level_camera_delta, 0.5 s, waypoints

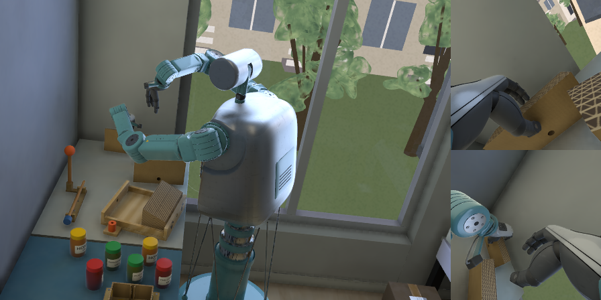R -179 890 1995, 6 100 1, -45 2 89, 53, tips 15 13 125, 21 81 125, 4 81 125. L -283 1071 2072, 1 97 24, -5 24 -97, 50, tips 15 -14 124, 21 -79 125, 4 -79 125. Base. Camera 1941, 7 46 88, 99 -14 0

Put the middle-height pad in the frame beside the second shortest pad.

R500500500500500500501t500500500i500500500m500500500 L500500500500500500478t500498500i500506500m500508500 B500500500
